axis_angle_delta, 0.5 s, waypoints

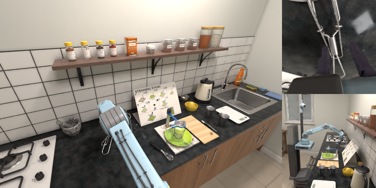R 715 65 76, -6 5 -100, -53 -85 -1, 38. Base. Camera 23 145 731, 79 -38 -48, -43 -90 0

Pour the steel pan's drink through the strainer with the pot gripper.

position: -0.7 -0.6 8.5; rotation: 0.84 -0.54 -0.04 17.7; gripper: 7.1
